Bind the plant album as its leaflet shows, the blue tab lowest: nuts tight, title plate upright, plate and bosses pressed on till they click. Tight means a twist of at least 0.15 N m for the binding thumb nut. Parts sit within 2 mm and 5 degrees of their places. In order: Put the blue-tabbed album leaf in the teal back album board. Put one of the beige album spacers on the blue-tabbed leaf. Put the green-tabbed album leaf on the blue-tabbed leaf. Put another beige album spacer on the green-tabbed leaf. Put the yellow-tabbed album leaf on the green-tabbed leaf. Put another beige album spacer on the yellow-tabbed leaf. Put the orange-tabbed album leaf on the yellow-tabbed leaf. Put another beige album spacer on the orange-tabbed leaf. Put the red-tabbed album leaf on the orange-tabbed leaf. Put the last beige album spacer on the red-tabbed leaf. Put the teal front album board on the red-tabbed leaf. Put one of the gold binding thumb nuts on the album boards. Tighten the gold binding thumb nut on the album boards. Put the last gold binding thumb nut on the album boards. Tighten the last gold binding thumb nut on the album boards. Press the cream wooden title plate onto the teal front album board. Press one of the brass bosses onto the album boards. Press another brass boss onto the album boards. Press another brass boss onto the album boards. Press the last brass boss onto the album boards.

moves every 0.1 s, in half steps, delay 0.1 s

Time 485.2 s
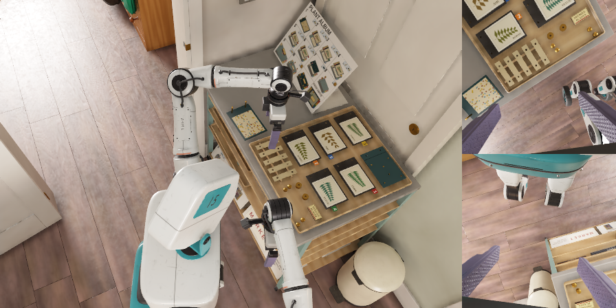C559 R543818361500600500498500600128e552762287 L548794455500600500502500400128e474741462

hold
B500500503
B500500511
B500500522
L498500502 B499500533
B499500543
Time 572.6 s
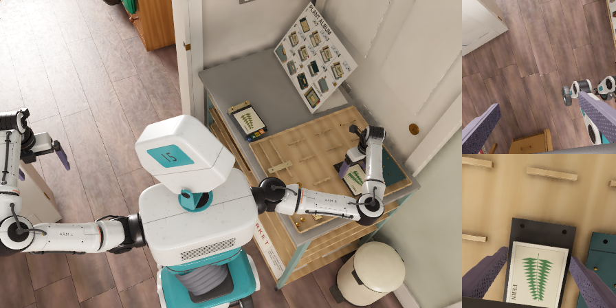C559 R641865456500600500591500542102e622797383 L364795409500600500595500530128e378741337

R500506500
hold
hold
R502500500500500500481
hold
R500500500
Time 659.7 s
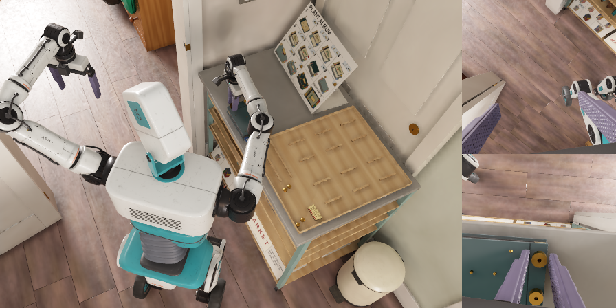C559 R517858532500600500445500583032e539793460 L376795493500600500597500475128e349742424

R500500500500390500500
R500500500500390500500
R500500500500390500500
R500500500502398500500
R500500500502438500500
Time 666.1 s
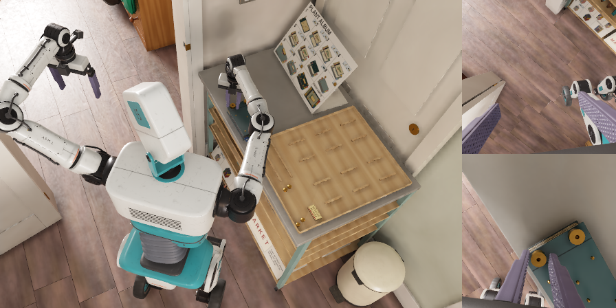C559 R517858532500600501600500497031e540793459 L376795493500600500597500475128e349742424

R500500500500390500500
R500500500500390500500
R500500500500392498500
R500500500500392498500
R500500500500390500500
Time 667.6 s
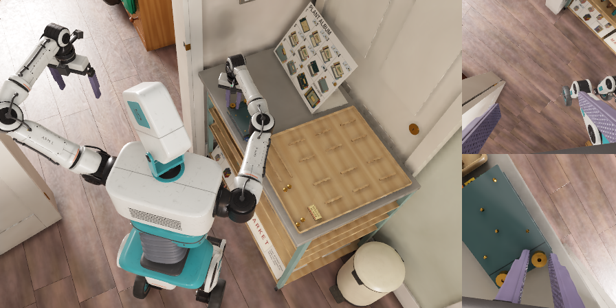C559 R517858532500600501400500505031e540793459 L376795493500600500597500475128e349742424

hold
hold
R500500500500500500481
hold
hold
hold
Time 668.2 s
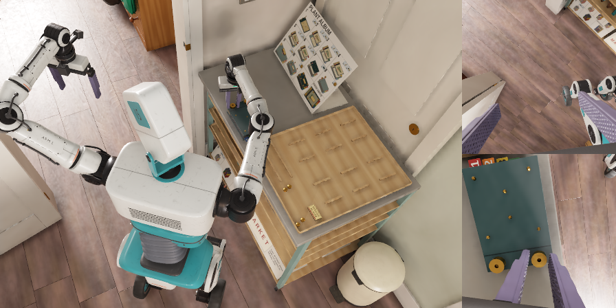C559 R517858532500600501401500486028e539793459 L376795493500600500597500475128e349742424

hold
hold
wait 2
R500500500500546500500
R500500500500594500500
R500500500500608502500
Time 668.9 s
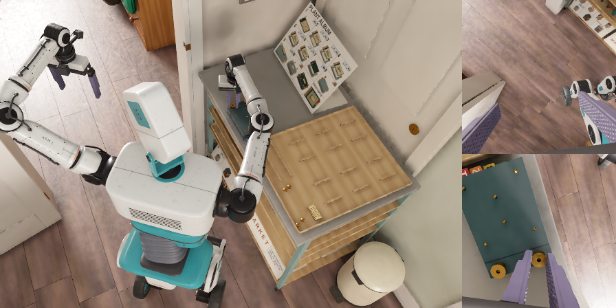C559 R517858532500600501402500521023e539793460 L376795493500600500597500475128e349742424

R500500500500608502500
R500500500500610500500
R500500500500610500500
R500500500500610502500
R500500500500610502500
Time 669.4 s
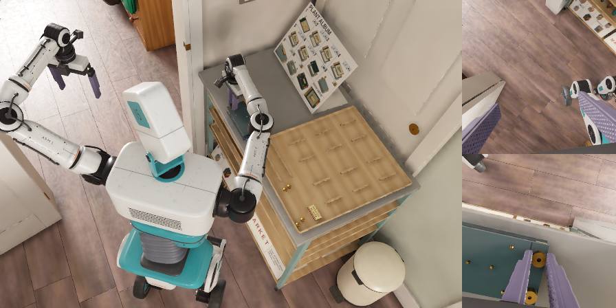C559 R517858532500600500469500595023e539793460 L376795493500600500597500475128e349742424

R500500500500608500500
R500500500500608500500
R500500500500610500500
R500500500500610500500
R500500500500610500500
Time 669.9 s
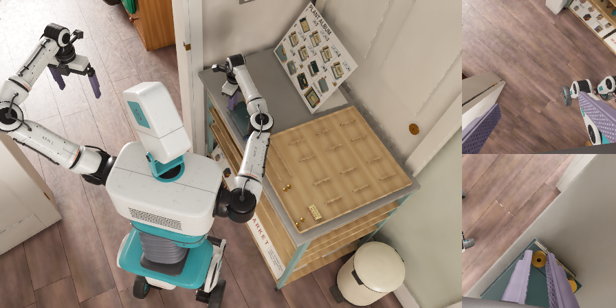C559 R517858532500600500566500575023e539793460 L376795493500600500597500475128e349742424

R500500500500610500500
R500500500500608500500
R500500500500608500500
R500500498500610500500
R500500498500610500500
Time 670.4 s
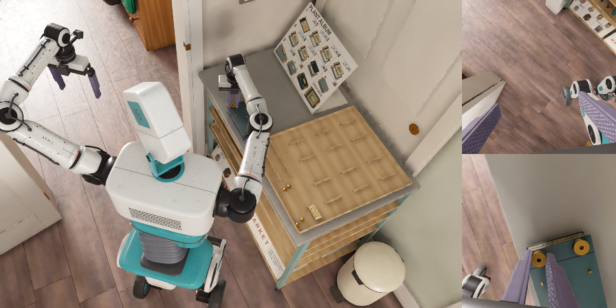C559 R517858532500600500598500481023e539793460 L376795493500600500597500475128e349742424

R500500500500610500500
R500500500500610500500
R500500500500610500500
R500500500500608500500
R500500500500608500500
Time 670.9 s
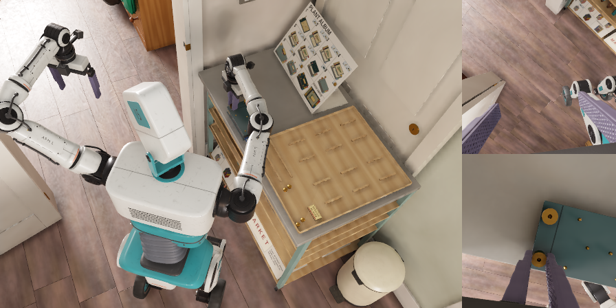C559 R517858532500600500533500406022e539793460 L376795493500600500597500475128e349742424

R500500500500610500500
R500500500500610500500
R500500500500610500500
R500500500500610500500
R500500500500602500510
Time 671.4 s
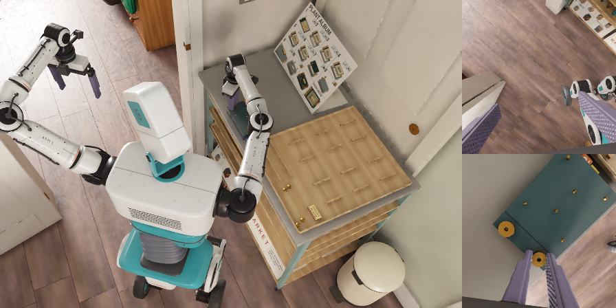C559 R517858532500600500435500424022e539793460 L376795493500600500597500475128e349742424

R500500500500562500500
R500500500500522500500
hold
hold
hold
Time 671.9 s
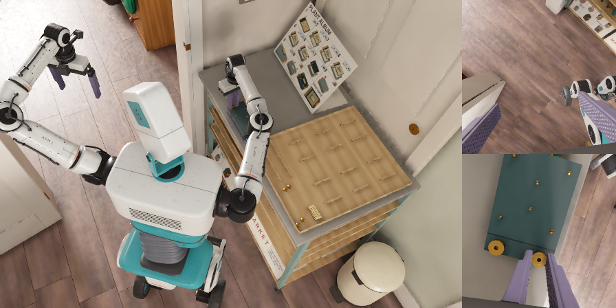C559 R517858532500600500416500445022e539793460 L376795493500600500597500475128e349742424

hold
hold
hold
hold
R500500500500454500500
R500500500500406500500
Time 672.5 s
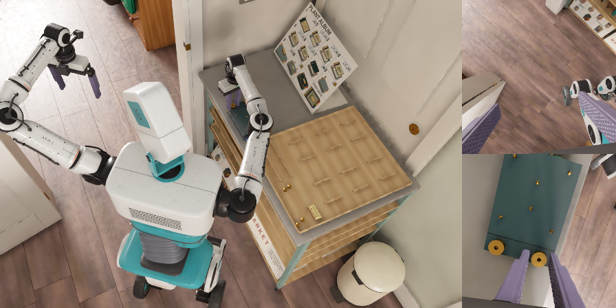C559 R517858532500600500425500434032e539793460 L376795493500600500597500475128e349742424

R500500500500392500500
R500500500500392500500
R500500500502390500500
R500500500502390500500
R502500500500390500500
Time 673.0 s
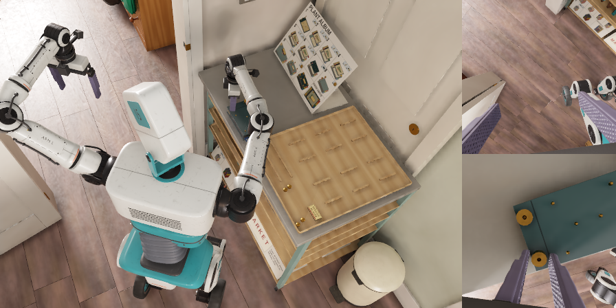C559 R517858532500600501519501402032e540793459 L376795493500600500597500475128e349742424

R500500500500390500500
R498500500500392500500
R500500500500392498500
R500500500500390498500
R500500500500390500500
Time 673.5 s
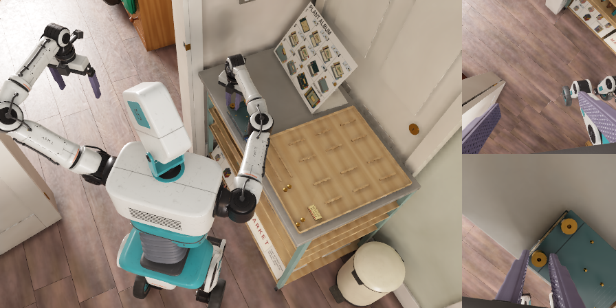C559 R517858532500600500594500467032e539793460 L376795493500600500597500475128e349742424

R500500500500392502500
R500500500500392500500
R500500500500390500500
R500500500500390500500
R500500500500392500500
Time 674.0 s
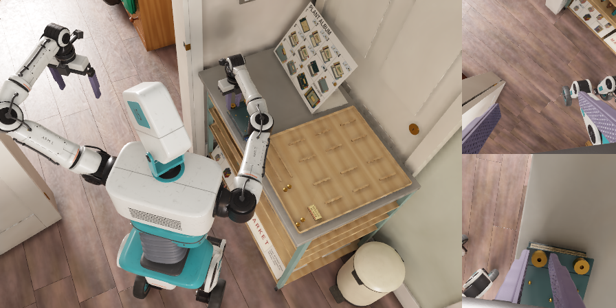C559 R517858532500600500576500565032e539793460 L376795493500600500597500475128e349742424

R500500500500392500500
R500500500500390500500
R500500500500390500500
R500500500500390500500
R500500500500390500500
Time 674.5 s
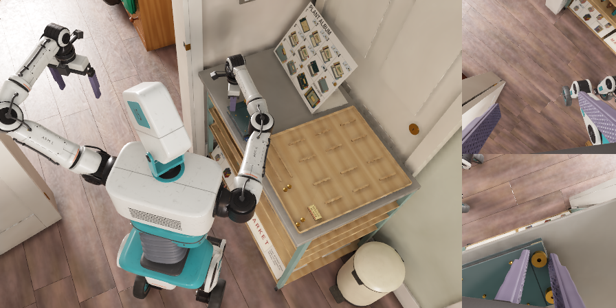C559 R517858532500600500483500598032e539793460 L376795493500600500597500475128e349742424

R500500500500392500500
R500500500500392500500
R500500500500390498500
R500500500500390498500
R500500500500392500500
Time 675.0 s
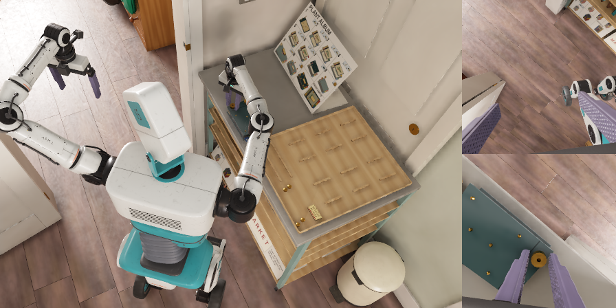C559 R517858532500600500406500535032e539793460 L376795493500600500597500475128e349742424

R500500500500398500500
R500500500500436500500
hold
hold
R500500500500500500481
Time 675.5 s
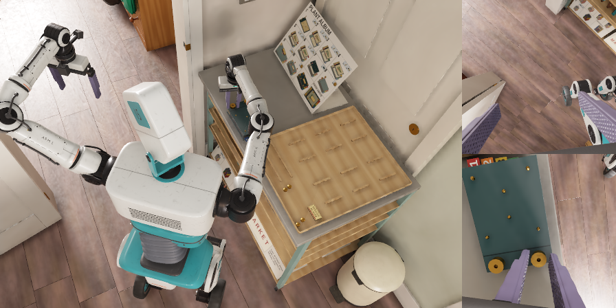C559 R517858532500600500401500486032e539793460 L376795493500600500597500475128e349742424

hold
hold
hold
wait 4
R500500500500546500500
R500500500500592500500
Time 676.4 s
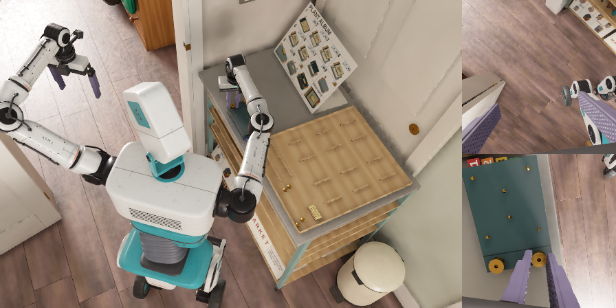C559 R517858532500600500400500491023e539793460 L376795493500600500597500475128e349742424

R500500500500608500500
R500500500500610500500
R500500500500610500500
R500500500500610500500
R500500500500610500500
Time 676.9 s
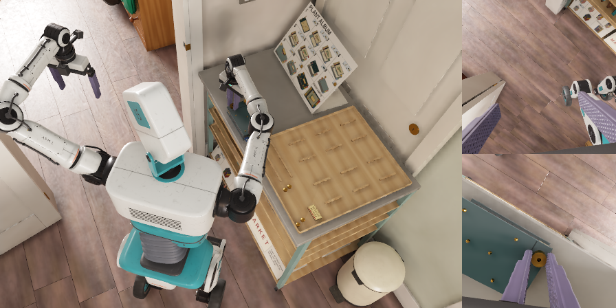C559 R517858532500600500441500581023e539793460 L376795493500600500597500475128e349742424

R500500500500608500500
R500500500500608502500
R500500500500610502500
R500500500500610500500
R500500500500610500500
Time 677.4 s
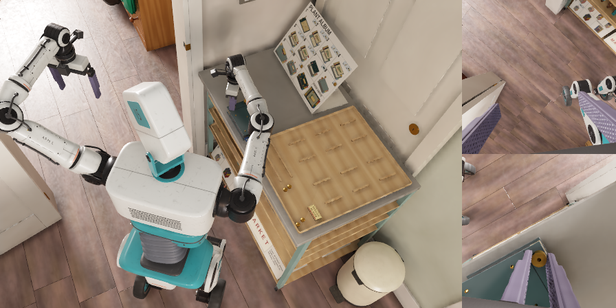C559 R517858532500600500540500592023e539793460 L376795493500600500597500475128e349742424

R500500500500610500500
R500500500500610500500
R500500500500608500500
R500500500500608500500
R500500500500610500500
